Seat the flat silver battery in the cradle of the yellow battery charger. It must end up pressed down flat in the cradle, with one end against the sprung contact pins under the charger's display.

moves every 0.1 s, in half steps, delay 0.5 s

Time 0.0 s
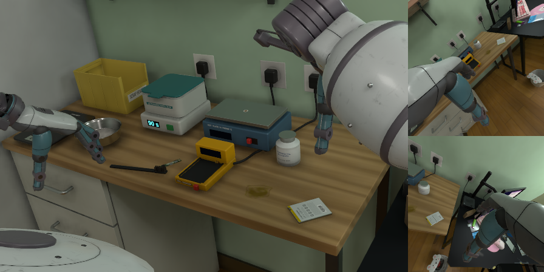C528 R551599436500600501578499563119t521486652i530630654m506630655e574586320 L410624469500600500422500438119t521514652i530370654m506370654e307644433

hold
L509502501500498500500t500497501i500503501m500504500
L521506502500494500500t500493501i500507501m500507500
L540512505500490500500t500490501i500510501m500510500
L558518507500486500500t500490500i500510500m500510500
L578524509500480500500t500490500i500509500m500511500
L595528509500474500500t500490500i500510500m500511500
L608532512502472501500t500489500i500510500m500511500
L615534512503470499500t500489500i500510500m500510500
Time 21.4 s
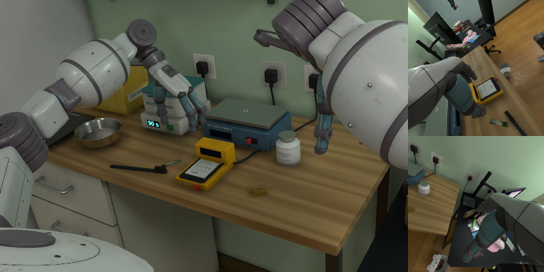C528 R551599436500600501578499563119t521486652i530630654m506630655e574586320 L466639544500600500419500558085t521495653i530390655m506390655e381611479

done
